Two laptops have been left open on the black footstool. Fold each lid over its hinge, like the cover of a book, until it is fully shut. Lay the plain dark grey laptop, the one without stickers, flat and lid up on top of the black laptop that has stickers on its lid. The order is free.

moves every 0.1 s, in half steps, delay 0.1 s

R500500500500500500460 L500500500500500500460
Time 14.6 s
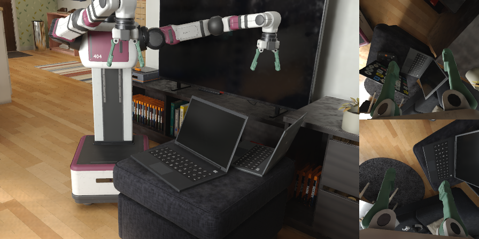C520 R454568569500600500599500510100e410532605 L599584650500600500599500510100e544539678

R504508498501504498460 L496500492500504500460
R509520494502508494460 L491502478498510499460
R516540489504516488500 L484504458498520496500
R522562484506526482460 L473506437495528494460
R531578483509536479460 L461508423494534495460
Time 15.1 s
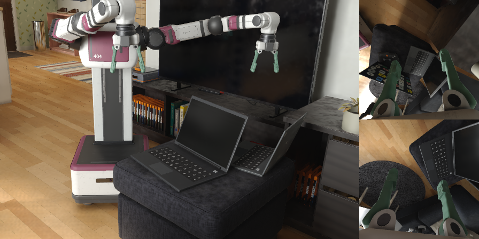C520 R457575567506600502600494500087e410536604 L596585643502600499600498499086e544539678

R536588485512542474460 L449512418492538497460
R540590490516544472460 L442514418491540498460
R538588493519548472460 L431516422492542501460
R536584495521550473460 L422516431492540501460
R536578499522548474460 L418516440492538501460
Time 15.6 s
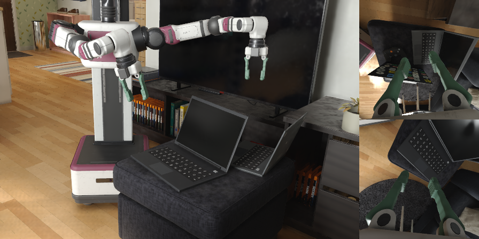C520 R467599565532594508587474457043e407556600 L580588621503600492593494463041e544539678

R530572503524548475462 L412516448492538504464
R528568503525548477500 L409516454491538506500
R526564505527548478500 L409516464492536507500
R524558505527548478500 L414516475495532506500
R519552505529548479500 L432512484496524505500
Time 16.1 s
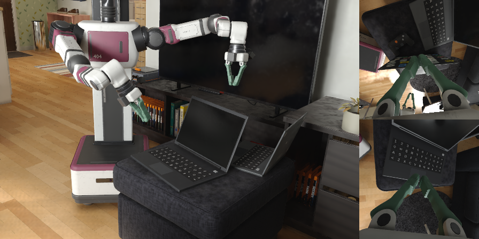C520 R475618566556582510551475418000e403576603 L556593609496599486574494434000e543537678

R516550505530546480500 L453508489496516505500
R511540506525536484500 L474504495498510503500
R506528505517526488500
R504514501510516493500 L498500499
R502506501
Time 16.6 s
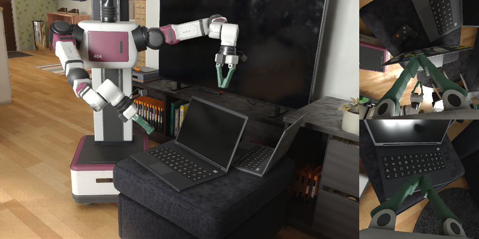C520 R478629567570571505517490402000e401590609 L547595607493599485567494426000e544538678

hold
hold
hold
R500504500 L500504500
R500516500e500518500 L500516500e500516500
R500534500e500538500 L500534500e499530502
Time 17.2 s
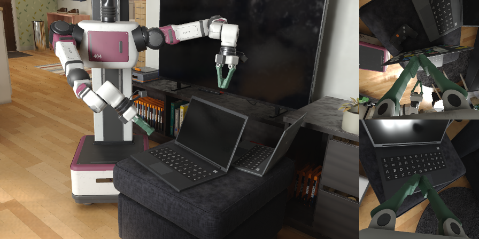C520 R478631567571571505516491402000e400592610 L547596607492598485567494426000e544540678

R500546500e500546500 L500546500e500544500
R501552498e500542500 L500552500e503552500
R500552500e500542500 L500550500e503552500
R500544500e500542500 L500544500e500544500
R500540500e500542500 L498540499e500542500
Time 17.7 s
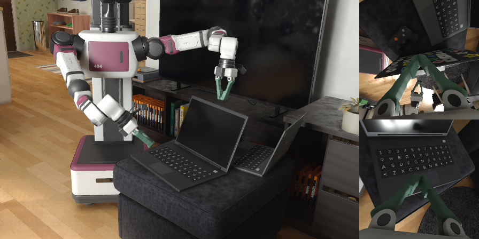C520 R479645567571571505516491402000e400605610 L547610607492599485567494426000e544554678

R500538500e500542500 L500538500e500540500
R498530499e499542502 L500530500e497530500
R498514499e499528502 L500514500
hold
hold
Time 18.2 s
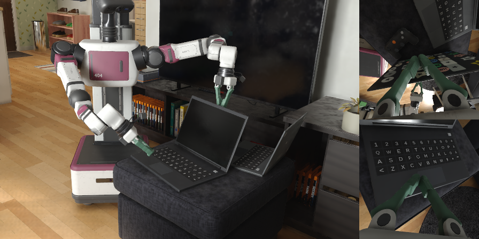C520 R478651567571571505516491402000e400613610 L547616607492599485567494426000e544560678

L499502502
R500502500
hold
R499508504500498500500 L492504501
R501520508500496500500 L482510501
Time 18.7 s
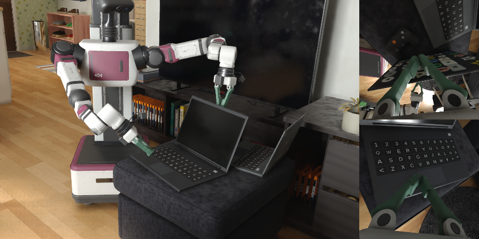C520 R478652567571571505517491402000e400613609 L546617607492599485567494426000e544559678

R500528507500496500500 L470514503
R499530502 L462520504
R497532500 L465518503
R496532502 L474512501499502502500
R496528505 L478500496
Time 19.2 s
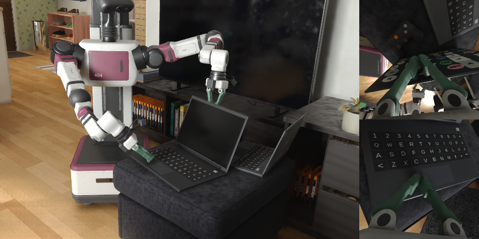C520 R478659568571570507518491402000e401612609 L538621608492598485566494426000e542556678

R492530507 L475490486496502502500
R492534507 L466484469492504504500
L448478456488506506500
R494534508 L434478448485508506500
L425484440485510506500
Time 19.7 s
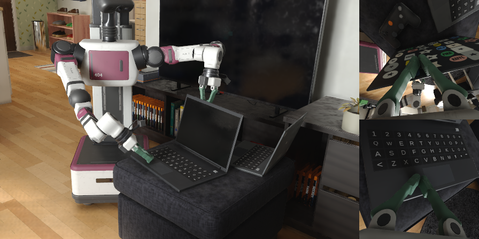C520 R478659568572569506518489402000e400613610 L529616602489597477564490424000e545568676

L420496437486510509500
L420508434484510508500
L420520437484510508500
L422530438486508509500
L426538442486506509500
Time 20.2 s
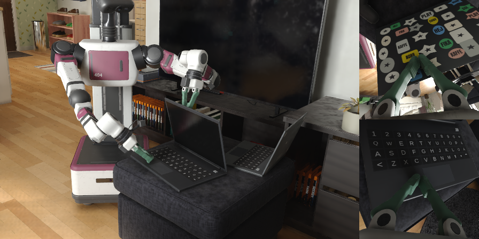C520 R478659568572569505518489402000e400613610 L506618585480591463558481421000e536605651

L431546445485504506500
L441548452486502505500
L449550458488502506500
L455552463488500506500
L458554466489498504500
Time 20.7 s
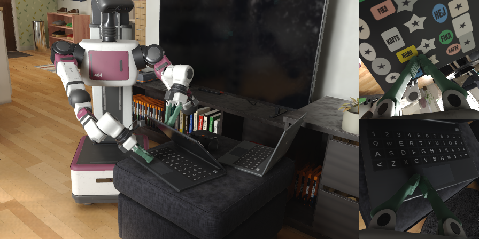C520 R478659568572569505518489402000e400613610 L491629573475584452558473423000e510629641

R492524504 L461558468489496504500
R490510500 L465560471489496504500
R474494491 L469564474488494503500
R455476476 L471566475488494503500
R444462465 L475568481489492502500
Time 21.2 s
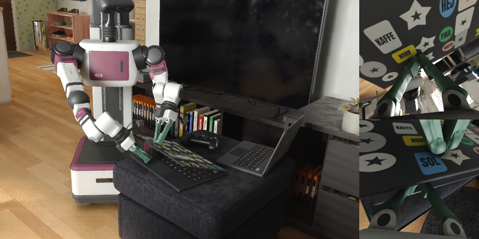C520 R474658567570571507518491402000e399614610 L483643567475578442562467429000e491640644

R435462460 L479570484489490502500
R437464464500498500500 L484562491489492502500
R443460469 L492558494494494501500
R460470480 L495544496496496499500
R475480486 L496538499497496500500
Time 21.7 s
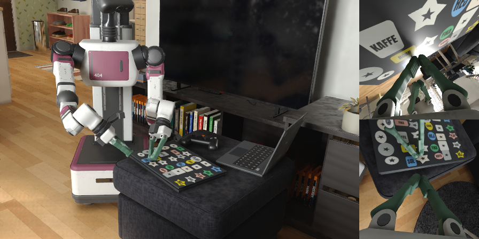C520 R457647557571571506519490402000e388613604 L479657564479570432567460438000e476646653

R490492490 L496542499
hold
hold
L498542499
hold
R498506493500500503540 L498536499508498503540
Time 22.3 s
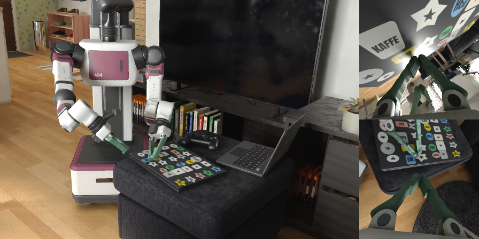C520 R456645556571571506519490402000e387612603 L479657564480569430568459439000e475647654

R485502484496502505540 L498520499511492508540
R467494470491504508540 L504498501516484515540
R446484459488504513540 L514466505520472523540
R430472450482506517540 L529436512522462527540
R422466444480508520540 L547430518527458531540
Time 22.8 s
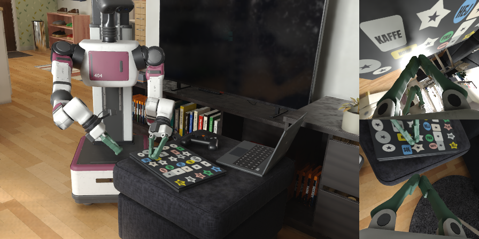C520 R448643550566575500517485403000e383611602 L480654564480574435579473445000e477645650

R420464440480508523540 L565440524529454532540
R419460441480508523540 L578454529530450530540
R417456444480510523540 L587466531528450529540
R416454449481512521540 L593478533529450527540
R416450452483512519540 L596488535529448527540
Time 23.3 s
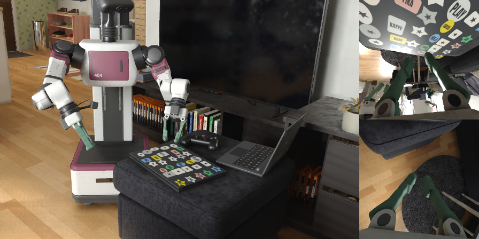C520 R424631533547586478513469406024e372601596 L501638572485585450599511489035e514630647

R414448455483512519540 L599498535529446525540
R416446459483514519540 L597506534529446522540
R423450466484514518540 L595514534529448517540
R435456473486510515540 L591520532531448516533
R453468482492508511536 L585526530529446515500
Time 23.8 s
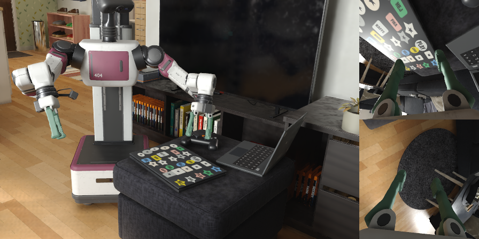C520 R403618522530587461509457410064e364595594 L525639580487593466589526538076e532615655

R471480488494506508500 L578530529530446510500
R488490496 L568534526531446509500
L556536522531446506500
R500502500 L542538517532446501500
L529536512530450500500
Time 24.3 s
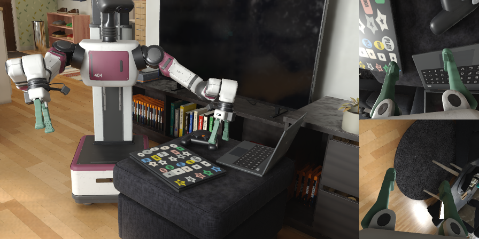C520 R396613520523587456508453412100e362592593 L546647588488598488553517583100e533611651

L512530507523462500500
L502520504517476498500
hold
L500502500501498498500
hold
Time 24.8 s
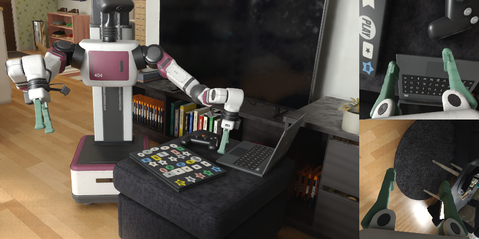C520 R396613520523587456508453412100e362592593 L550653590489599503525500597100e528612642

hold
L498516499
L498534499
L500542500
L499542502500500497500
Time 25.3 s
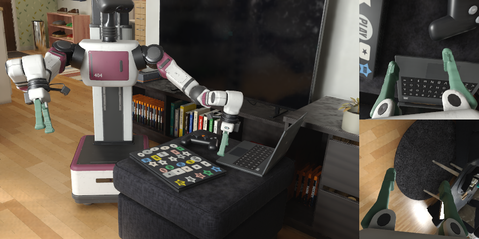C520 R396613520523587456508453412100e362592593 L550657590489599503525500597100e527614642

L499542502
L500544503500504500500
L507548510504522501500
L517546521509542502500
L523544533514556501500
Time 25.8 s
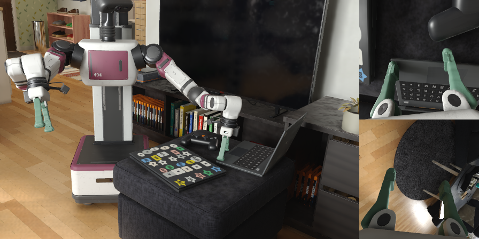C520 R395612521524586456508453412100e362592593 L551662590491600497535506593100e526615643

R506504495 L535544544516568499500
R508502496 L540544556516572499500
R511502496 L544544564517572498500
L549544567517572498500
L552544570516572495500
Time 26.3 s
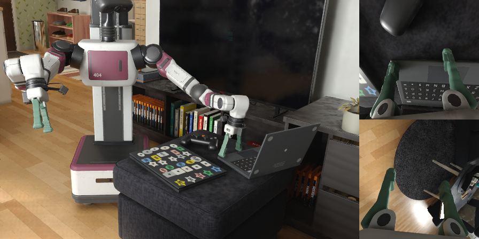C520 R395613520524587456508453412100e362592593 L561662597492600501579506561100e530612646

L554544568516572492500
L556544568516572492500
L559544565516572489500
L561544562514572488500
L563544556512572487500
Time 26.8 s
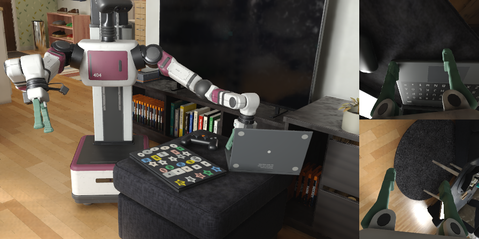C520 R395613520524587456508453412100e362592593 L574662609494600505600506507100e534607649

R507502498 L565544550511572486500
L565540540509572484500
L561530532508568483490
L548504516505550484490
L533474500501532483490
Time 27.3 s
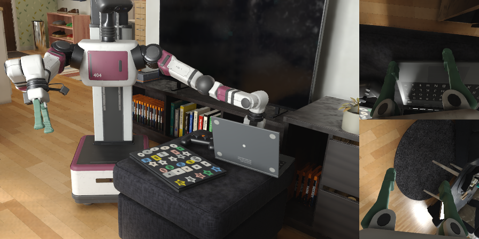C520 R396613520524587456508453412100e362592593 L585662618498600508591506459100e534602644

R500498500 L521442476495538484500
L506418459492548491460
L498412443492552494460
R497502500 L490416434493552492500
L480420430494550491500
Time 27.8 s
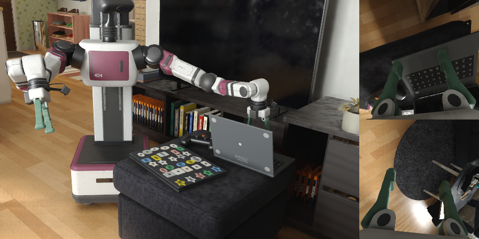C520 R396613520523587456508453412100e362592593 L590646611511599503568494427078e538600650

L474422432494548491500
L469426431494546491500
L466432432497544490500
L462436431498544489500
L458438430498544486500
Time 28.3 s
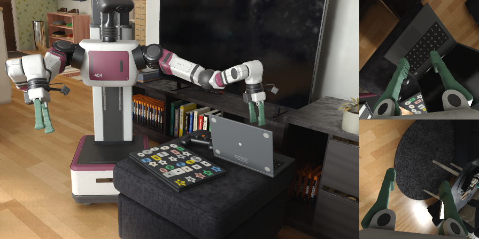C520 R396613520523587456508453412100e362592593 L583625591519598491527486405050e535594641

L455440431498546486500
L452442428499548484500
R497500500 L444448428501550483500
L442454431501552478500
L443464439503552477500
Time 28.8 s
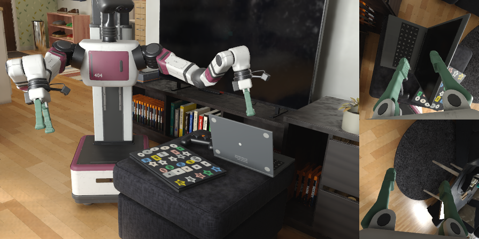C520 R396613520523587456508453412100e362592593 L569609572526594480480485403050e526590626

R502500501 L443478449504552475500
L448494466504554475500
L457506480504550475500
R500500500 L471514495504538478500
L483516502504526485500
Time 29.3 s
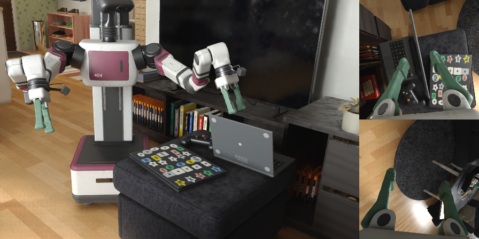C520 R396613520523587456508453412100e362592593 L555604560536588467434499425050e519596621

L492512504502514494500
hold
R500500500 L500500500
hold
hold
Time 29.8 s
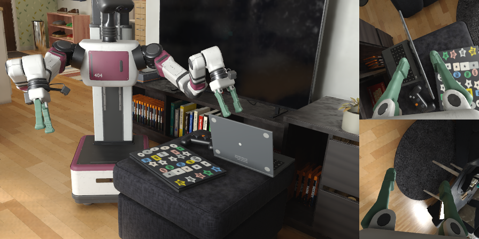C520 R396613520523587456508453412100e362592593 L552606560537586464425505434050e519601623

hold
L503512502502498497500
L508526503505496494500
L511544506506494489500
L513556510507494488500
L517558508509492484500
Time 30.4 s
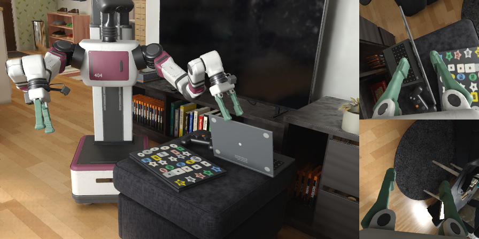C520 R396613520523587456508453412100e362592593 L554613561543584469428512432050e516607624

L520554503509488484470
L521548499508490489500
L521538499
L518528499
L514522498
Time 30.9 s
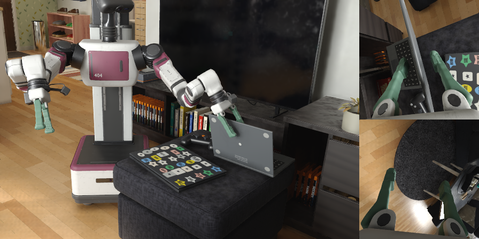C520 R396613520523587456508453412100e362592593 L560626561553582478434523429048e512611624

L507512498
L506510499500500500464
hold
L504508498
hold
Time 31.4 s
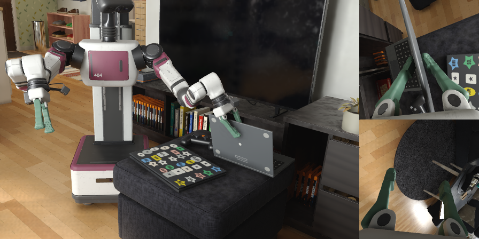C520 R396613520523587456508453412100e362592593 L560627561553582478434523428010e512611624

hold
hold
L506504499503498492500
L506502499511496486500
L506496499517492478500
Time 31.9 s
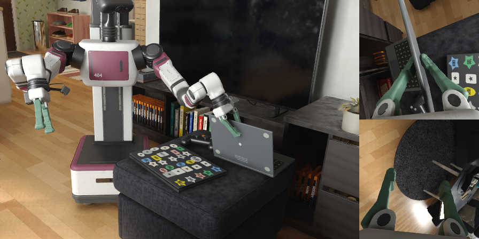C520 R396613520523587456508453412100e362592593 L560628561554582480434526429005e511610622

L506492499520492470500
L504488498521494469500
L501484498521494469500
L500468500517496475500
L498446499511500486500
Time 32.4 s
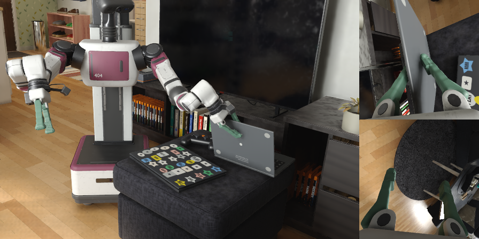C520 R396613520523587456508453412100e362592593 L561627561570572500448551431007e502607615

L498434499
L499438504
L495452506
L495470504
hold
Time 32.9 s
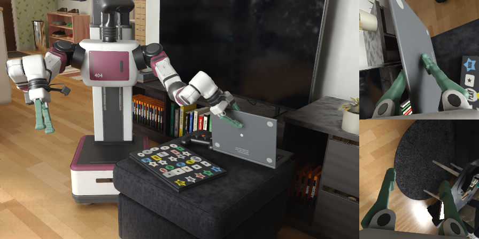C520 R396613520523587456508454412100e362592593 L561616561572569501449554433009e502601612

hold
L496490505506500492500
L496488505508500489500
L496488505511500488500
hold
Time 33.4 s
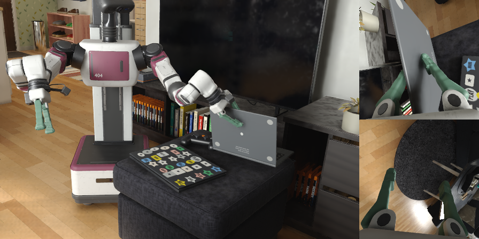C520 R396613520523587456508454412100e362592593 L561616561573568501450554433010e502601612

L498488503509500492500
hold
L496488505
hold
L496486505509500492500
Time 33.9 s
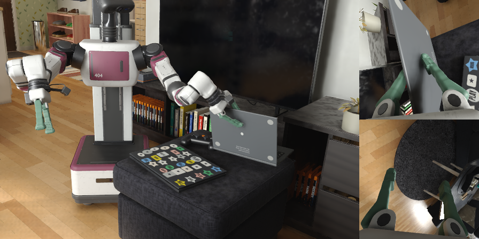C520 R396613519523587456508454412100e362592593 L561615561574567503451556434010e501601612

L496474505513506492500
L492460504515514494500
L465460496512514494500
L434472488510510493500
L412484481508506493500
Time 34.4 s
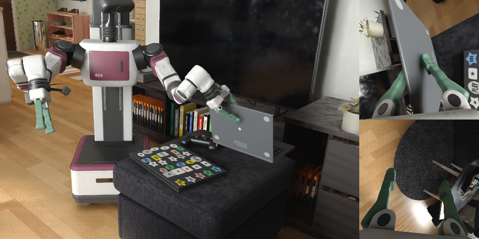C520 R397613520523587456508453412100e362592593 L557610560574568500445560442010e501600611

L403488479505504494500
L401490478506504492500
L403490479506504492500
L402490481506506492500
L402490481505508494500
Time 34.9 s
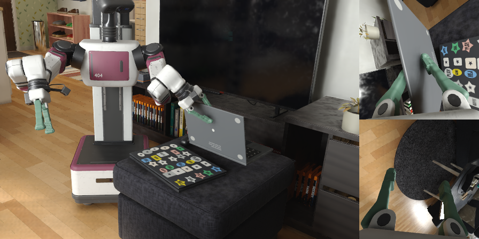C520 R396613519523587456508454412100e362592593 L528610552573568496442560445010e482602607

L401490482508506493500
L402488483506506492500
L402488483506508492500
L402490483505508494500
L402494486505508494500
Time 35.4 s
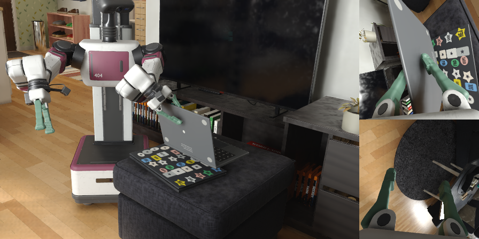C520 R396613519523587456508454412100e362592593 L501610546573568492438560449010e464598605

L403500489506508492500
L405508493506510492500
L410514497506510492500
L430512500506508492500
L452508504506506492500
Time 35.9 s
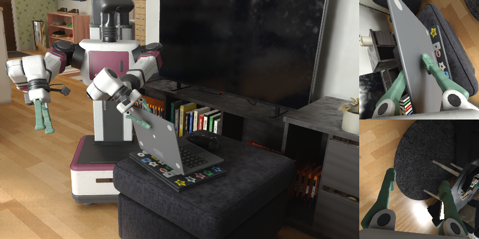C520 R396613519523587456508454412100e362592593 L478615543572568486435560453010e452594607

L475508506
L492514507506502492500
L500516507
L501518506498500499514
hold
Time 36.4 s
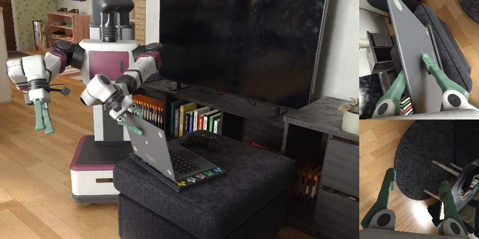C520 R396613519523587456508454412100e362592593 L473620543572568484434559455010e448595609

L501502506
hold
hold
hold
hold
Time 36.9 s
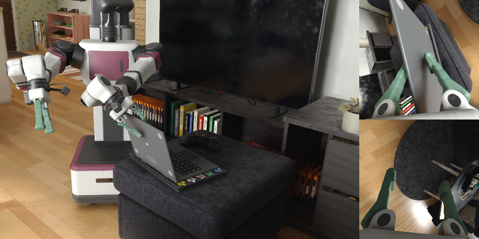C520 R396613520523587456508453412100e362592593 L474621544572568484434559454025e448597609

hold
L503500500500494513505
L505502496499490524500
L505502496500488530500
L505504496500488533500
L504506495501488536500
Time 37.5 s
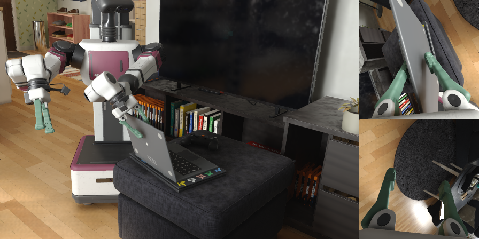C520 R396613520523587456508453412100e362592593 L475622543559580489428547449030e453592606

L502508497501488536487
L504510498502490537500
L505514496502492537500
L508528496503494535500
L510540497503496535477
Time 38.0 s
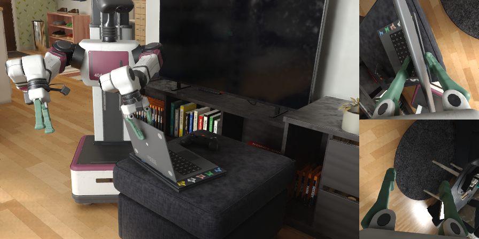C520 R396613520523587456508453412100e362592593 L476624542533594495422524443023e460589604

L504542498499498534500
L498536496491500531500
L497530498484502531500
L498534499481502535500
L502534501477504540500
